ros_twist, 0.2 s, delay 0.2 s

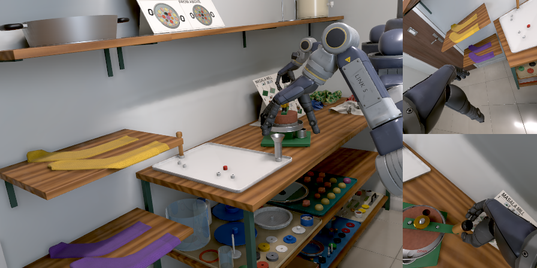R 472 -609 238, -1 1 -100, 96 -27 -1, 36, tips 15 21 124, 24 72 125, 6 72 125, -10 40 64, -22 40 57. L 322 350 308, 0 0 -100, -100 0 0, 96, tips 15 12 123, 21 -106 124, 4 -106 125, -13 -107 122, -28 -104 102. Base. Camera 198 1249 567, 36 -89 -27, -93 -35 -9

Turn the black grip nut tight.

right_twist: {linear: {x: 0.002, y: -0.001, z: 0.001}, angular: {x: 0.01, y: -0.03, z: 1.44}}
right_gripper: {position: 0.024}
right_thumb: {thumb_x: 0.000, thumb_y: 0.005, thumb_z: 0.000}
right_index: {index_x: 0.004, index_y: -0.011, index_z: 0.000}
right_middle: {middle_x: 0.000, middle_y: -0.006, middle_z: 0.000}
right_ring: {ring_x: 0.000, ring_y: 0.000, ring_z: 0.000}
right_little: {little_x: 0.000, little_y: 0.000, little_z: 0.000}
left_twist: {linear: {x: 0.000, y: 0.000, z: 0.000}, angular: {x: 0.00, y: 0.00, z: 0.00}}
left_gripper: {position: 0.096}
left_thumb: {thumb_x: 0.000, thumb_y: 0.000, thumb_z: 0.000}
left_index: {index_x: 0.000, index_y: 0.000, index_z: 0.000}
left_middle: {middle_x: 0.000, middle_y: 0.000, middle_z: 0.000}
left_ring: {ring_x: 0.000, ring_y: 0.000, ring_z: 0.000}
left_little: {little_x: 0.000, little_y: 0.000, little_z: 0.000}
cmd_vel: {linear: {x: 0.000, y: 0.000}, angular: {z: 0.00}}
